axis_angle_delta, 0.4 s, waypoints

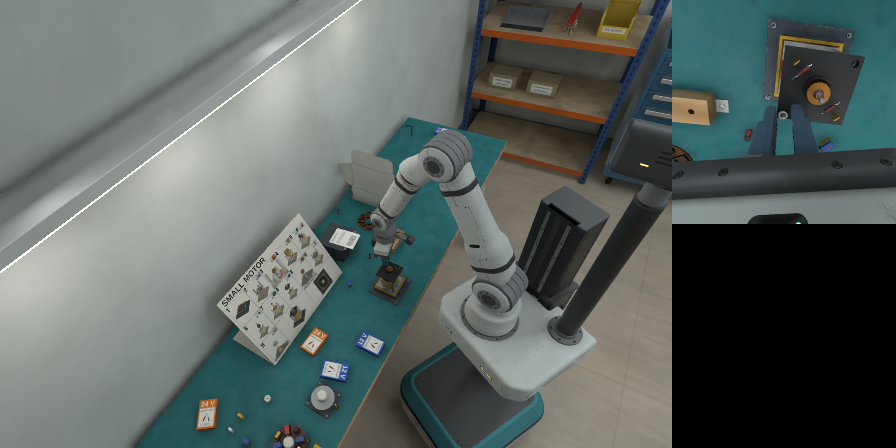R 178 -367 115, 0 1 -100, 77 64 0, 15. Base. Camera 652 354 1273, -26 -62 -74, -86 50 -11

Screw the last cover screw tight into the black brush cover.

position: 0.0 0.0 1.3; rotation: 0.28 -0.33 0.90 0.3
base: 0.0 0.0 0.0
